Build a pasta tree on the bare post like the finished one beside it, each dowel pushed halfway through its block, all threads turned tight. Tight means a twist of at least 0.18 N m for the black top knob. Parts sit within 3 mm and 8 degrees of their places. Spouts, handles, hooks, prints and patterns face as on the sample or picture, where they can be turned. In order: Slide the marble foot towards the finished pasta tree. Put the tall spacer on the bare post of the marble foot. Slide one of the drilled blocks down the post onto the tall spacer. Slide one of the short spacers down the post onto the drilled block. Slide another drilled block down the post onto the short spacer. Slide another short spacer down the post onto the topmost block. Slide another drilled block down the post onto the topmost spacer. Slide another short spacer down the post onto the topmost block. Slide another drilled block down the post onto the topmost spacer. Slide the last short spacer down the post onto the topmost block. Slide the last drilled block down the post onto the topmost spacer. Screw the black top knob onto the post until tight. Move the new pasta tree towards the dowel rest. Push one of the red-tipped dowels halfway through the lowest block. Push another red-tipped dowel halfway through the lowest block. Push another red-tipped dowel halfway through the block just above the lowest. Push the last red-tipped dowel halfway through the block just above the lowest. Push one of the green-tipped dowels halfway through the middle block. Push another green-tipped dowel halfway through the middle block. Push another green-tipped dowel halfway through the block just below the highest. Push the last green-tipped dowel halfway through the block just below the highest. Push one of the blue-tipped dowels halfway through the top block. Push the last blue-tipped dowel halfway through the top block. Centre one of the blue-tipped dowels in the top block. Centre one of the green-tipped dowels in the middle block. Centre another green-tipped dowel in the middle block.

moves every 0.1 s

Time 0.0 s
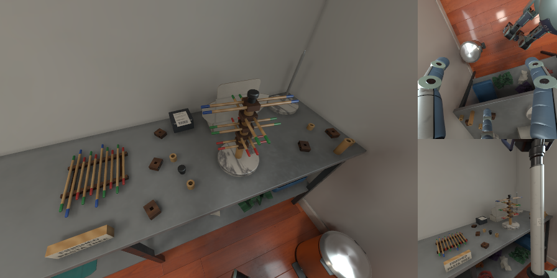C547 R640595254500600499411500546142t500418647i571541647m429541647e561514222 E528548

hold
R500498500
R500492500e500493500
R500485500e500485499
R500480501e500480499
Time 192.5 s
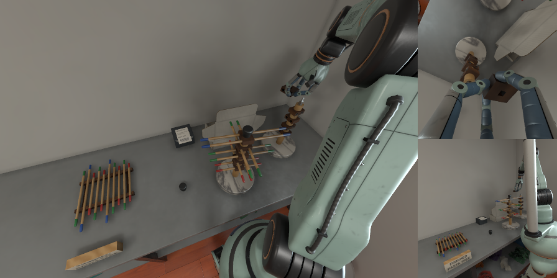C550 R592598390491598518451480585023t500497643i524511646m473513646e560522301 E478550

R550502507503511502500m528488486
R539502505503510502500
R526501503502507501500
R513501502501504500500
R505501501
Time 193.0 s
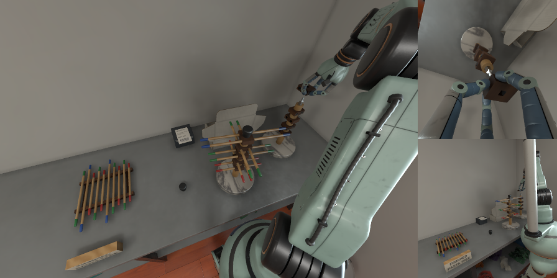C550 R608599393490597522463476590023t500497643i524511646m474513646e569526305 E478550

hold
hold
hold
hold
hold
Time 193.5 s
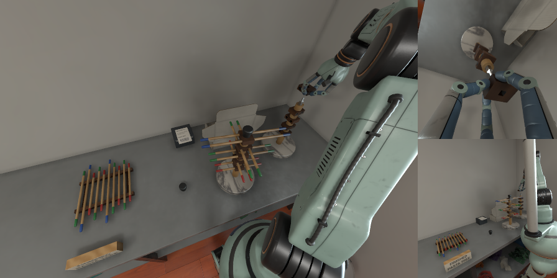C550 R608599393491597522463476590023t500497643i524511646m474513646e569526305 E478550

R500501500500501500500
R500503498
R500504497499501500500
R500505497499501500500
R500506498499501500500i472489485m527486486
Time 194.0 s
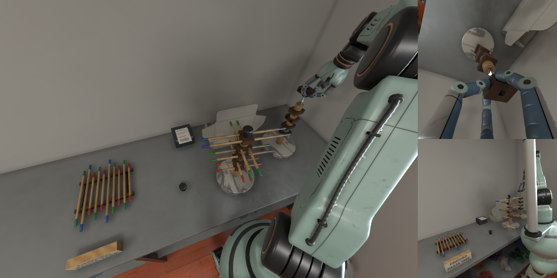C550 R608601392491597521464477591023t500497643i524511646m474513646e569526305 E478550

R500505498500501500500
R500505498500501500500
R500505498
R500506499500501500500
R500506500
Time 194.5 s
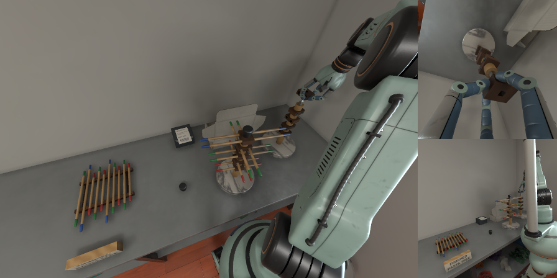C550 R608604391492597521466477591023t500497643i523511646m473513646e569526304 E478550

R500505499499501500500
R500505499
R500505499
R500506499
R500506499
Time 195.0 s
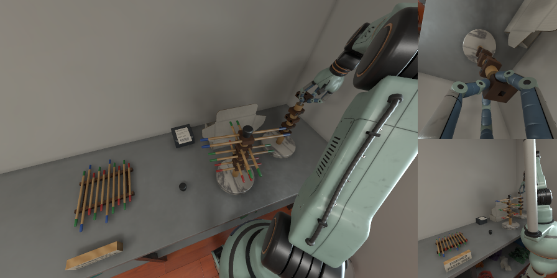C550 R608607390492598520467478592023t500497643i523511646m473513646e569526305 E478550

R500506499500501500500
R500505499
R500505499
R500506500i472487485m528488486
R500506500
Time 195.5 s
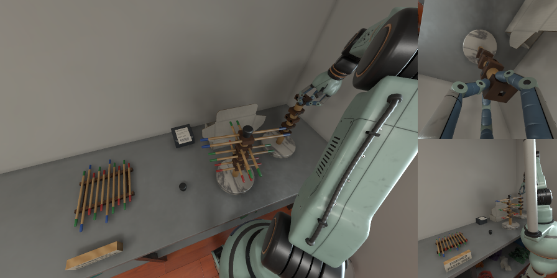C550 R608610390492598520467478592023t500497643i524511646m473513646e569526305 E478550

R500505500
R500504500
hold
hold
hold
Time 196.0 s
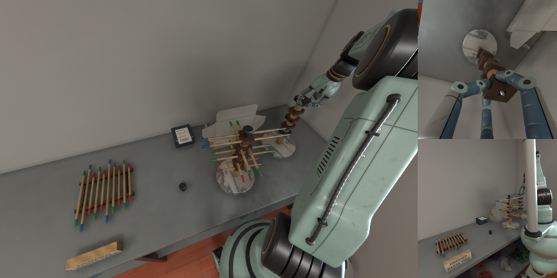C550 R608611390492598521467478592023t500497643i524511646m473513646e569527306 E478550

R500501500
R500504500
R500506500
R500507500
R500505500500500499500
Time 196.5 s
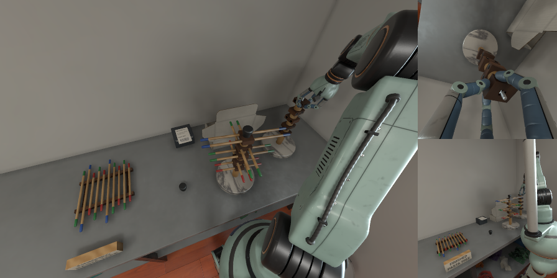C550 R608614390492598520467478592023t500497643i524511646m473513646e570527306 E478550

hold
hold
hold
Rt500507496i485493494m514493495
Rt500499500i499500500m501500500
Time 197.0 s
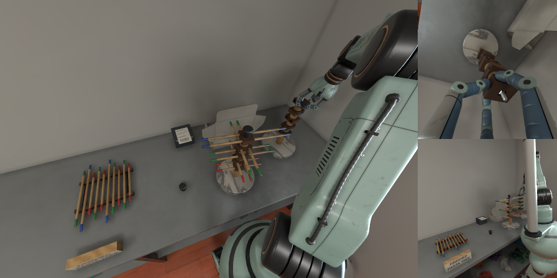C550 R608614390493598521467478592023t500497644i524511646m473514646e569527306 E478550

Rt500498500i502501500m498501500
Rt500496500i504502500m496502500
R500501500t500483501i509505500m491505500
Rt500469502i515510500m485509500
Rt500474502i508507500m491506500
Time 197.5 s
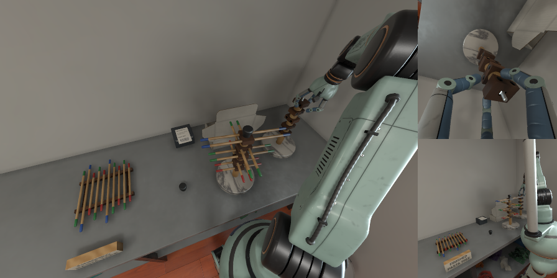C550 R608614390493598520467478592057t500473646i535518647m462520647e569527306 E478550

Rt500485501i501503500m499502500
Ri496499500m505498500
Rm507497500
Rt500499500
hold
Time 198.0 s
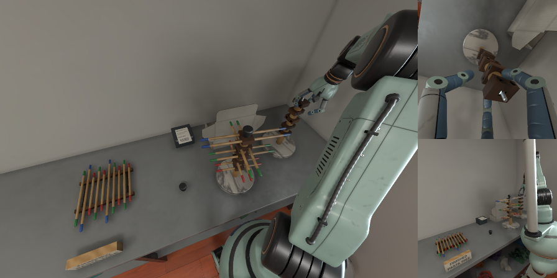C550 R608614390493598520467478592059t500464646i533519647m467519647e570527306 E478550

Ri499500500
hold
hold
R501491497t500498500i501501500m499501500
R503482493
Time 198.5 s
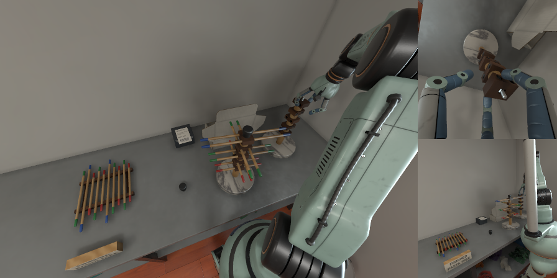C550 R608611389493598521467478592060t500462646i533519647m467519647e569527305 E478550

R506476485
R506475476t500504500i497498500m504498500
R495473470499499500500t500505499i492495498m507495498
R480474469497498499500t500503500i497498500m503498500
R465477474497497498500t500507499i491495498m509495498
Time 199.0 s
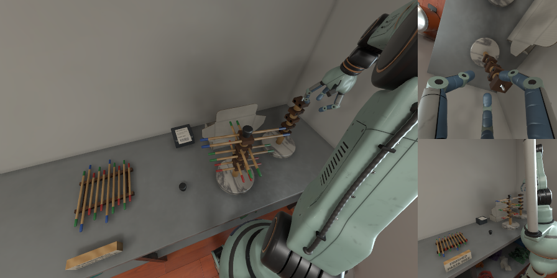C550 R605598376493598519465480592050t500466646i528516646m471516646e564519294 E478550

R454482480497497499500t500499501i500500501m499500501
R448486485497497499500t500499501i502501501m498501501
R446489489497498499500
R445492492497498500500
R445494493497498500500
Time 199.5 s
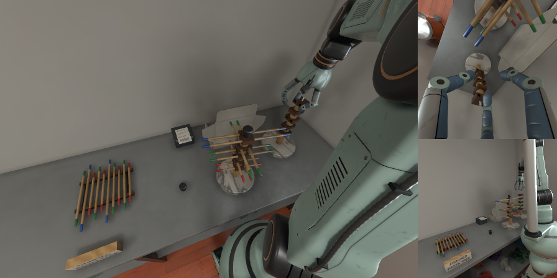C550 R576591368495599514461485591051t500466647i529517647m471517647e550513280 E478550

R446495493498498500500
R445496491
R445497489498498500500
R446497489
R447499488498499501500
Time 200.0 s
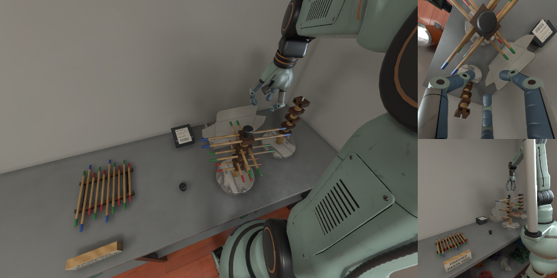C550 R547589363497599511458488590051t500466647i529517647m471517647e544511271 E478550

R446501486498499501500
R446502485498498500500
R446503485
R447504485498498501500
R447505485498498501500
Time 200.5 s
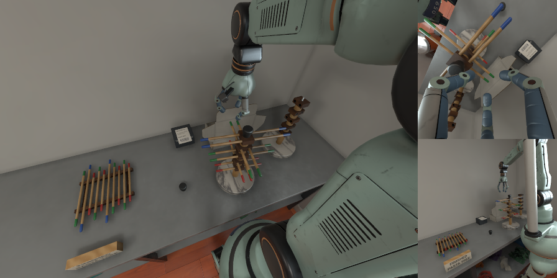C550 R518591354497600508455491589051t500466647i529517647m471517647e543510267 E478550

R447508485498498500500
R447510485498498500500
R448514486498498501500
R449519486497498501500
R454526486
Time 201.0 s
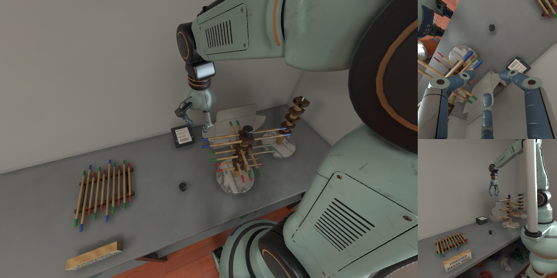C550 R490598346498600505452495588051t500466647i529517647m471517647e538511272 E478550

R457533486498499500500
R463539486498498500500
R468544486498498500500
R475548487
R480550488499499501500
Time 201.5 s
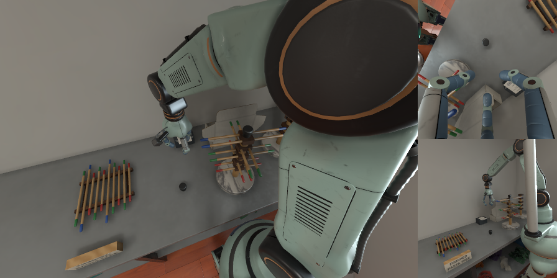C550 R473622338500600502450498587051t500466647i529517647m471517647e527515281 E478550

R484552488499499501500
R487552489499499500500
R491553490499499500500
R494553490
R496554490
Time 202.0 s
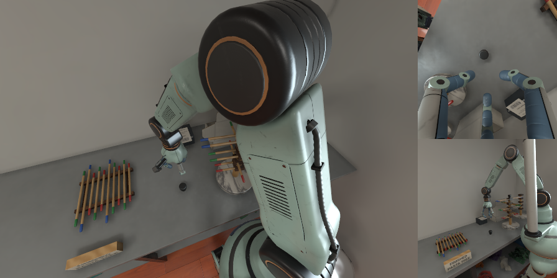C550 R467651332500600501449499586051t500466647i529517647m471517647e513523291 E478550

R497554490
R499553491499499500500
R500552491
R501540494
R501527495
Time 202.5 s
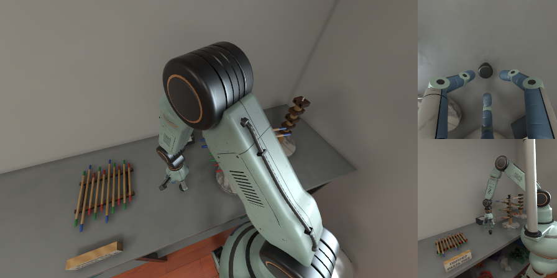C550 R467676327500600499448501585051t500466647i529517647m471517647e499536302 E478550

R501513498
R500506499
hold
R500500500
hold
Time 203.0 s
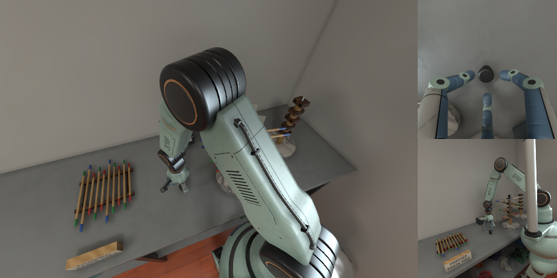C550 R467679327500600500448500585051t500466647i529517647m471517647e497538303 E478550

hold
hold
R501505500
R502511499
R502515499
